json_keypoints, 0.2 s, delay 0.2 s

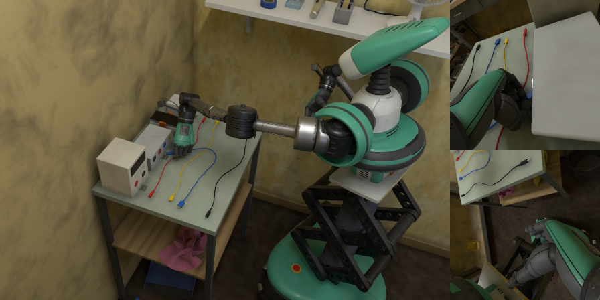R 258 -43 924, -72 64 -24, 55 32 -77, 96, tips 15 -12 123, 21 106 124, 4 106 125, -13 107 122, -28 104 102. L 589 410 796, 17 13 -98, 74 -67 4, 0, tips 18 -38 107, 18 -60 108, 6 -44 75, -10 -40 66, -21 -39 59. Base. Camera -315 1150 1901, 48 -55 -68, -71 -70 6
{"right": {"points": [344.9, -120.2, 952.9, 226.2, -61.5, 968.4, 289.6, -24.2, 878.7], "thumb": [15.0, -12.0, 123.1], "index": [21.1, 105.7, 124.2], "middle": [4.0, 106.4, 125.3], "ring": [-12.5, 106.7, 121.6], "little": [-28.1, 104.4, 102.2]}, "left": {"points": [568.7, 394.9, 913.2, 596.7, 403.3, 796.4, 581.8, 416.6, 795.5], "thumb": [17.9, -37.9, 106.7], "index": [18.1, -59.9, 107.7], "middle": [6.4, -43.7, 74.5], "ring": [-10.3, -39.8, 65.8], "little": [-21.1, -39.4, 59.4]}, "base": [0.0, 0.0, 0.000]}

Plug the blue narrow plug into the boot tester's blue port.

{"right": {"points": [345.5, -120.0, 952.7, 226.9, -61.3, 968.3, 290.2, -24.0, 878.6]}, "left": {"points": [569.3, 394.4, 910.2, 597.4, 402.2, 793.4, 582.6, 415.6, 792.4], "thumb": [18.0, -42.3, 106.7], "index": [17.6, -59.6, 108.2], "middle": [6.4, -43.7, 74.6], "ring": [-10.3, -39.8, 65.6], "little": [-21.6, -39.1, 58.9]}, "base": [0.0, -0.1, 0.000]}
